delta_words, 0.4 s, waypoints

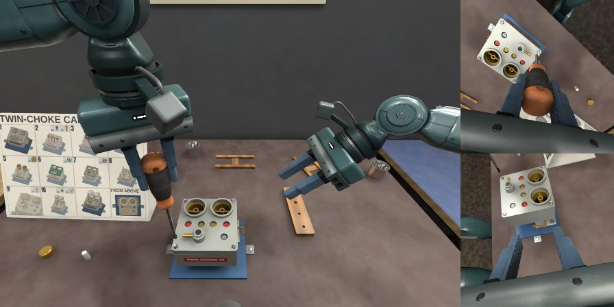R 117 300 299, -72 70 1, 0 -1 100, 43. L -106 208 222, 0 100 0, -90 0 -44, 31. Base. Head 0 37. Camera 520, 0 60 80, 100 0 0

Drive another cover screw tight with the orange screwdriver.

R away 1 tipaway 0 L right 22 up 22 away 23 ccw 47 close 31 B500500500 E501501
